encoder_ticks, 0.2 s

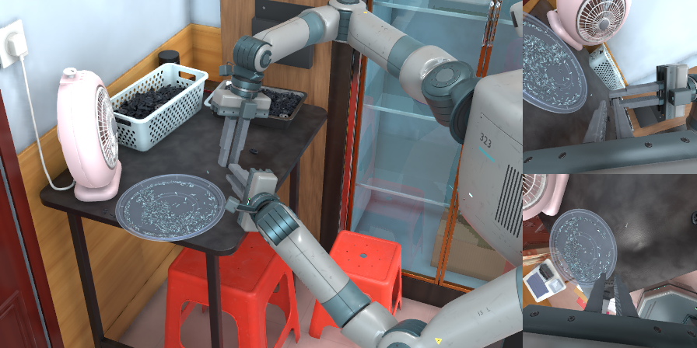R joints 58 91 -55 121 90 -74 114, 482 -497 107, 30 13 -95, -95 -8 -31, 18. L joints 41 -15 -59 82 65 -37 41, 486 -447 104, 1 -99 -14, -31 -14 94, 15. Torso joints 564. Camera 905 760 993, -31 -76 -57, -93 37 0
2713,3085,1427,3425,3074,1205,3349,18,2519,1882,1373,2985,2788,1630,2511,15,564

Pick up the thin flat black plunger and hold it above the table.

2714,3078,1432,3446,3069,1208,3445,0,2519,1882,1373,2985,2788,1630,2511,15,564
